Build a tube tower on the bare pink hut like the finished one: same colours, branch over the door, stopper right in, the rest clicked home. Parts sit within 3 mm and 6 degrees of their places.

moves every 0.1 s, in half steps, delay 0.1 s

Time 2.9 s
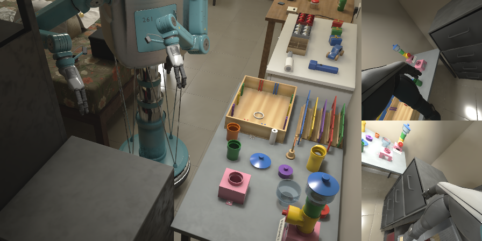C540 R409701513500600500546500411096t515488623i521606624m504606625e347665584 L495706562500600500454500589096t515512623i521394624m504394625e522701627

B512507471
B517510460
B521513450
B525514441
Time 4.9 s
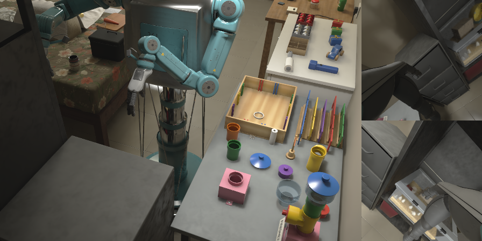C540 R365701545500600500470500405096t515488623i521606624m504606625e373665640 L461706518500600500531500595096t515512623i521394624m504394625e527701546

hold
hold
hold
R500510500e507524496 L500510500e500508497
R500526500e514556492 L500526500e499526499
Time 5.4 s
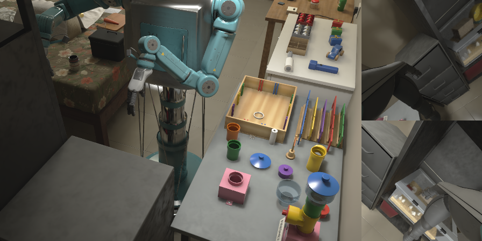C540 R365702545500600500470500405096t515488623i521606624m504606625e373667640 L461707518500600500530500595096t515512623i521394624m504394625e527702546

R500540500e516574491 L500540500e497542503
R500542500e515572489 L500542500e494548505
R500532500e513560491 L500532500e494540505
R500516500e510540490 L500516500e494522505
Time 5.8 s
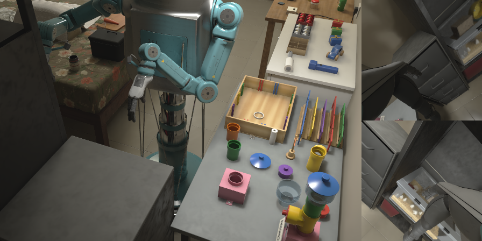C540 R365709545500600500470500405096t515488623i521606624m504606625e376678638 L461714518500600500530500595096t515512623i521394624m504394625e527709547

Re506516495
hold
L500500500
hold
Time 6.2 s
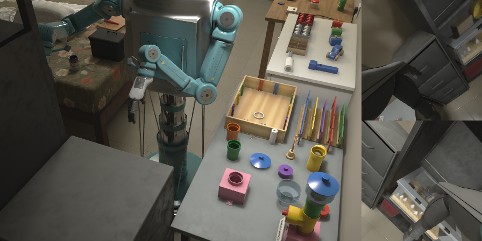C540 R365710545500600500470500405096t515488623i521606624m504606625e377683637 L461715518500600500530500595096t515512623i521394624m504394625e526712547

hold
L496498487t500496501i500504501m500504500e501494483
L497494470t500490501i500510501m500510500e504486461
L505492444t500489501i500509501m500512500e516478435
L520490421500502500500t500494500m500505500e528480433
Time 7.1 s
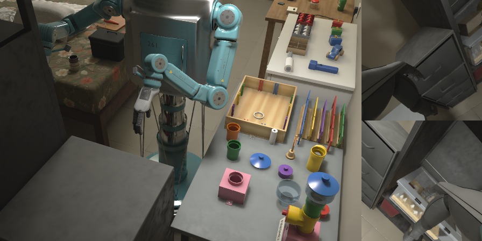C540 R365710545500600500470500405096t515488623i521606624m504606625e377683637 L471713496500600500531500595076t515498625i521408626m504405625e535707532

L592502428500502500500t500504499i500498499e605474460
L596502435e598484485
L598502444e593488500
L601504450500502500500t500502500
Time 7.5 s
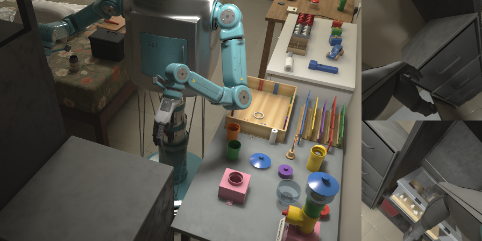C540 R365710545500600500470500405096t515488623i521606624m504606625e377683637 L493713480500600500533500594077t515499624i521407625m504407625e560701524

L606506455
L609508461
L609508467
L610508471500502500500e584478540
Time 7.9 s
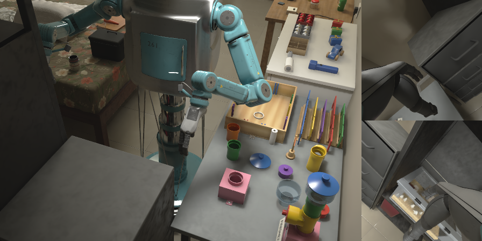C540 R365710545500600500470500405096t515488623i521606624m504606625e377683637 L512714472500600500534500594078t515500624i521407625m504407625e575699527

L613510477e581478545
L612510483499502499500
L612510488
L613510493500502500500
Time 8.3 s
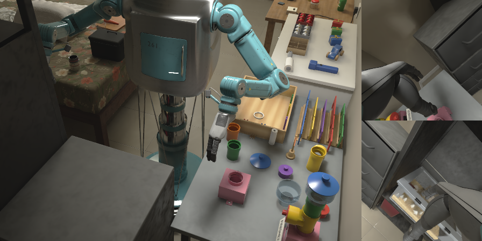C540 R365710545500600500470500405096t515488623i521606624m504606625e377684637 L536716468500600500535500594078t515500624i521407625m504407625e593693536

L615512500
L614512505
L614514508e540472564
L613514512500502500500e529484563
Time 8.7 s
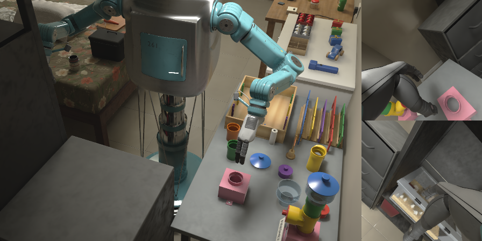C540 R365710545500600500470500405096t515488623i521606624m504606625e377683637 L563719468499600500536500593078t515500624i521407625m504407625e609683552

L613514518e519492561
L612516524500502497500
L611516528
L609518532
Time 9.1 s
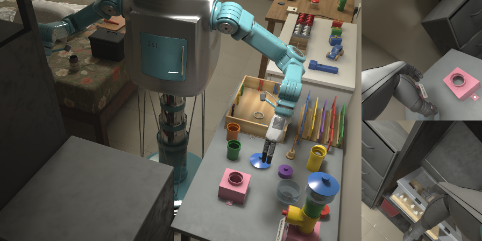C540 R365710545500600500470500405096t515488623i521606624m504606625e377683637 L587722473500600500538500593078t515500624i521407625m504407625e612682564

L608518536500502500500
L605520539
L602522544501502499500
L600526549
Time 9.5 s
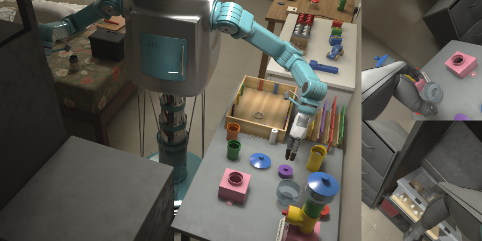C540 R365710545500600500470500405096t515488623i521606624m504606625e377683637 L609726482499600500539501592078t515500624i521407625m504407625e612682573

L599528553501502499500
L597530554
L591536557500502497500
L584542558
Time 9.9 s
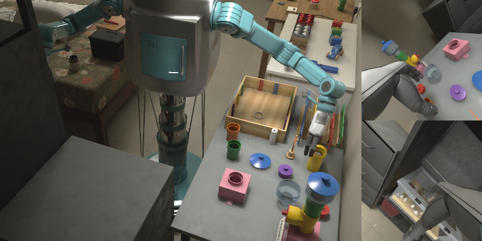C540 R365710545500600500470500405096t515488623i521606624m504606625e377683637 L627731492499600500540500592078t515500624i521407625m504407625e612683577

L573550555501502499500
L559554546
L536548530
L516536515
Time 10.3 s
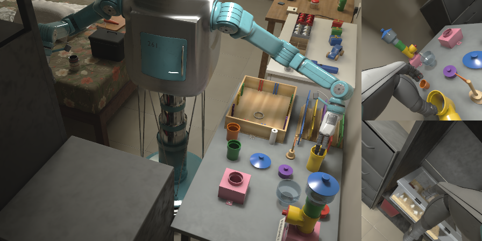C540 R365710545500600500470500405096t515488623i521606624m504606625e377683637 L641742502500600500541500591078t515500624i521407625m504407625e611684578

L504520504
L501508501
L500504500
hold
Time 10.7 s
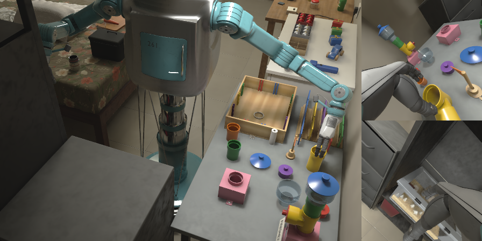C540 R365710545500600500470500405096t515488623i521606624m504606625e377683637 L642746504500600500541500591078t515500624i521407625m504407625e610685577

hold
hold
L504510507t500495500i500506500m500505500
L507524513497500500500
L504532510t500495500i500506500m500505500
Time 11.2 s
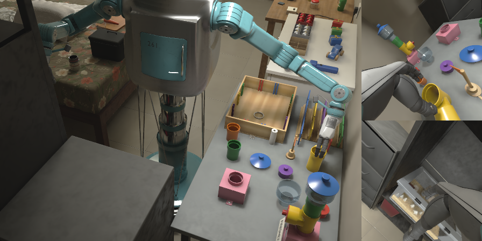C540 R365710545500600500470500405096t515488623i521606624m504606625e377683637 L643747505500600500541500591074t515498624i521410625m504409625e610685577

L501532504500500500500t500495500i500506500m500505500
L500528500t500495500i500506500m500505500
L500520500t500495500i500506500m500505500
L500510500t500496500i500505500m500505500
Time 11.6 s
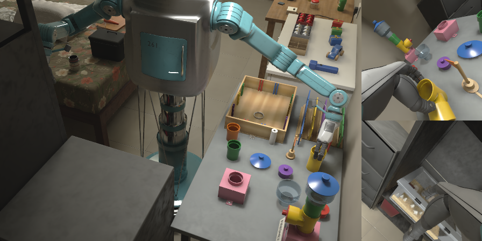C540 R365710545500600500470500405096t515488623i521606624m504606625e377683637 L643754505500600500541500591060t515491624i521418625m504416625e608688575

Lt500496500i500505500m500505500
Lt500496500i500505500m500505500
Lt500501500i500500501m500505500
Lt499500500m500501500
Lt501483498i500510499m500505499
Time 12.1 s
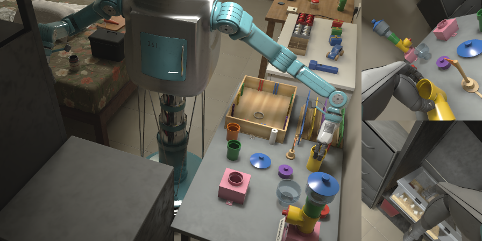C540 R365710545500600500470500405096t515488623i521606624m504606625e377683637 L643754505500600500541500591055t515490624i521420626m504421626e608688575

Lt502464493i499522495m500510497
L500498500t504453486i499530492m500515496
L501488499t504455486i499529492m500515496
L500478494500498500500t504454485i499531491m501518496
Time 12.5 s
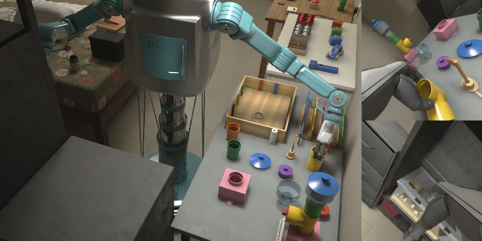C540 R365710545500600500470500405096t515488623i521606624m504606625e377683637 L643754505500600500541500591050t515487624i521422626m504421625e608688575

L500474470500488500500
L499474446500478500500m501518495
L489470436500470500500
L478468441500464500500
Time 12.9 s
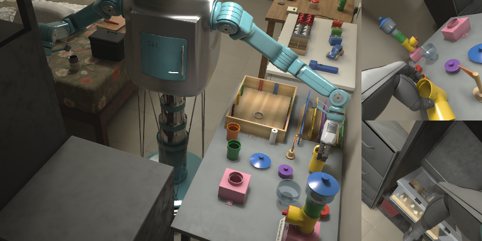C540 R365710545500600500470500405096t515488623i521606624m504606625e377683637 L643749498500600500531500595050t515487625i521423626m504421626e609687574

L459470456500462500500
L443472471500462500500
L434474479500462500500
L430476481499462501500
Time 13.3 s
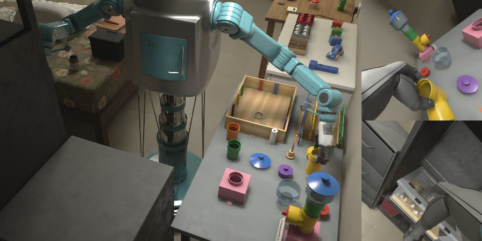C540 R365710545500600500470500405096t515488623i521606624m504606625e377683637 L633743489501600501504499600050t515487625i521423626m504421625e608688577

L428478482499462501500
L427480483499462501500
L428482485499462501500
L430482483499462501500
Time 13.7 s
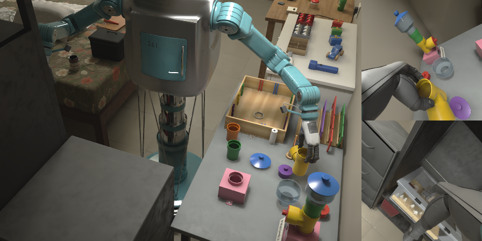C540 R365710545500600500470500405096t515488623i521606624m504606625e377683637 L618738486500600500477500597050t515487625i521423626m504421625e604693581

L430482483500462500500
L428482485500462500500
L430484486500462500500
L430484486501462501500
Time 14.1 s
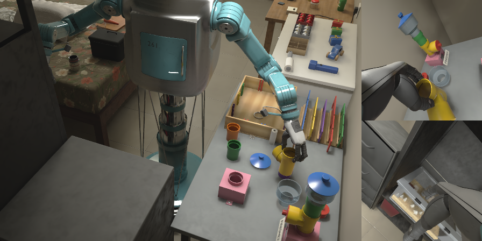C540 R365710545500600500470500405096t515488623i521606624m504606625e377683637 L603734482500600500451501587050t515487625i521423626m504421625e596701576

L428484485501462501500
L428486485500462500500
L428486485500462500500e454524439
L428486485500464500500e451520436
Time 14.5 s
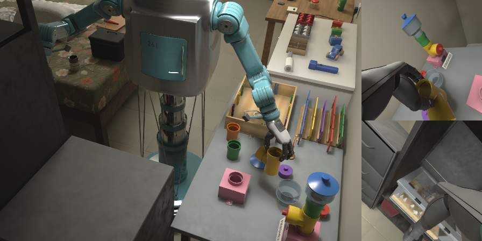C540 R365710545500600500470500405096t515488623i521606624m504606625e377683637 L588731479500600500429500570050t515487625i521423626m504421625e586708566

L427488486500464500500e443516436
L426488485501462501500
L427490483501462501500e421512439
L428492485500464500500e377518451
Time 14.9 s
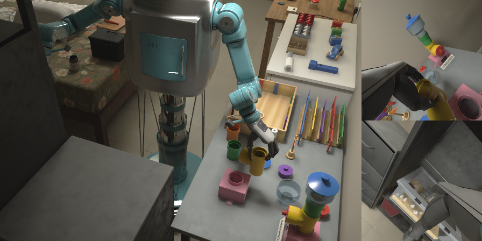C540 R365710545500600500470500405096t515488623i521606624m504606625e377683637 L571728476500600500411500545050t515487625i521423626m504421625e570712550

L430496486500464500500e353514462
L431500488501468501500e362502470
L449506490501478499500e414494482
L470510495
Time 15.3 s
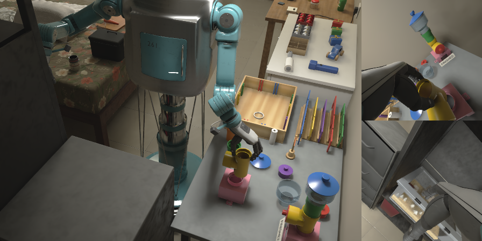C540 R365710545500600500470500405096t515488623i521606624m504606625e377683637 L558728473499600500403499525050t515487625i521423626m504422625e548714544

L489510497500496500500
L496506498
hold
hold
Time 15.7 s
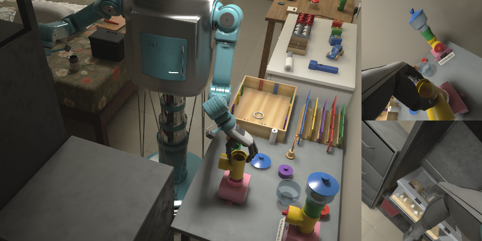C540 R365710545500600500470500405096t515488623i521606624m504606625e377683637 L556730472500600500402500522050t515487625i521423626m504421625e542713543

hold
L503504497504502502500
L504506493506504503500
L503508494
L501510499
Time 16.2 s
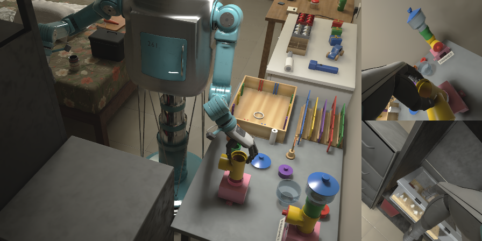C540 R365710545500600500470500405096t515488623i521606624m504606625e377683637 L556730472499600502403498524050t515487625i521423626m504421625e543713542

L501518501
L500522500
L500524500
L500524500
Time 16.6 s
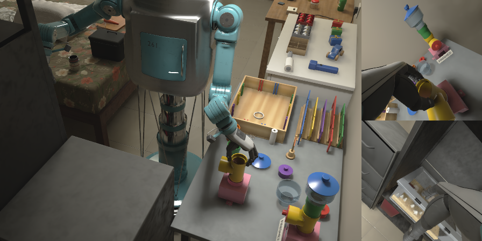C540 R365710545500600500470500405096t515488623i521606624m504606625e377683637 L556734472498600503403498524050t515487625i521423626m504421625e543713543

L500526500
L500526500
L499536501503500500500
L499542501
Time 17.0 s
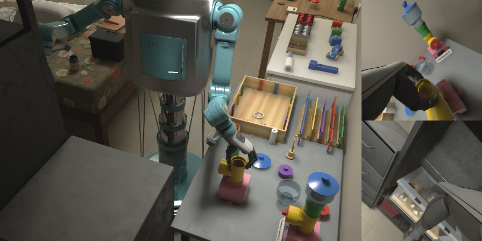C540 R365710545500600500470500405096t515488623i521606624m504606625e377683637 L556737471499600501403498524050t515487625i521423625m504422625e543714545

L498540504
L500534506
L498516504
L498500504
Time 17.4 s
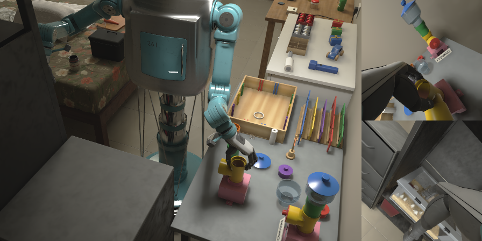C540 R365711545500600500470500405096t515488623i521606624m504606625e377683637 L556738471498600502403497524049t514487624i521424625m504422625e542714544

L498496504
hold
hold
hold
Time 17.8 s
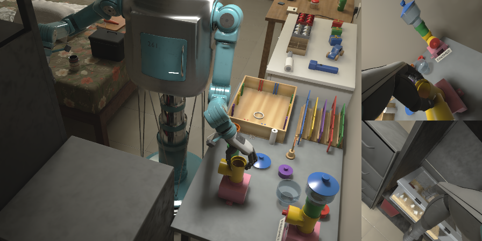C540 R365710545500600500470500405096t515488623i521606624m504606625e377683637 L556738471499600503403498524049t514487624i522424625m504422625e542714544

hold
Lt502475496i499515497m500509498
Lt501500500i500501500m500501500
Lt500501500i500499500m500499500
Lt500501500i500499500m500499500
Lt500501500i500499500m500498500
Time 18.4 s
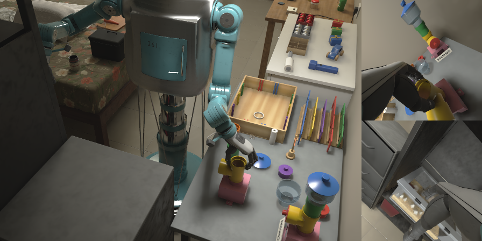C540 R365710545500600500470500405096t515488623i521606624m504606625e377683637 L556738472499600503403498524054t515490624i522422626m504420625e542714545

Lt500502500i500498500m500498500
Lt500507500i499492500m500491500
L500500500t500510500i499485500m500486500
Lt500509500i499485500m500487500
Li500492500m500494500
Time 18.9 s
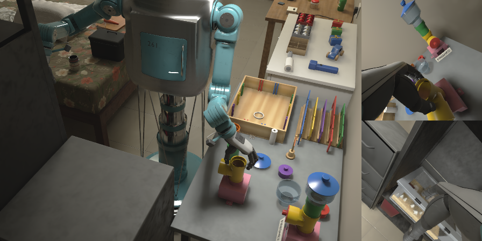C540 R365710545500600500470500405096t515488623i521606624m504606625e377683637 L556738472498600503403498524068t515495625i521414626m504412625e542714545

Lt500502500i500499500
Lm500501500
Lt500499500
hold
L500494500
L500482500
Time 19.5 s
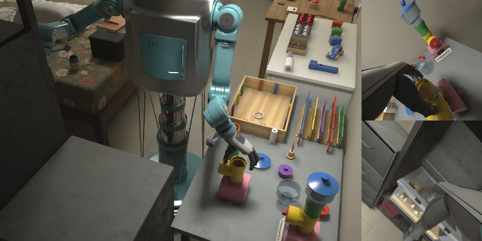C540 R365710545500600500470500405096t515488623i521606624m504606625e377683637 L556737472498600503403498524079t515500624i521406626m504406625e542714544

L501466504500502500500
L502452514500504500500
L504450537500508500500e491506517
L505460569499514499500e481516553
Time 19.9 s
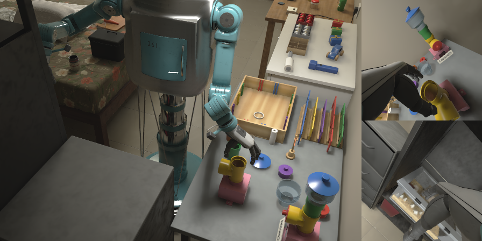C540 R365710545500600500470500405096t515488623i521606624m504606625e377683637 L557728475498600503404498527079t515500624i521406626m504406625e542714545

L507480595499520499500
L508504605499522499500e527524608
L509526604500522500500e551516622
L507544598500522500500e552504635
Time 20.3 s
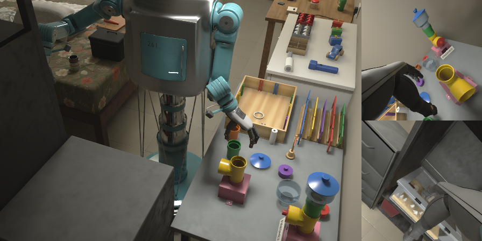C540 R365710545500600500470500405096t515488623i521606624m504606625e377683637 L558727493500600501408499540079t515500624i521406626m504406625e543718560

L507556592500522500500e545488644
L506566585500522500500e546472643
L506572574497520500500e568460623
L505574558497520500500e587456591
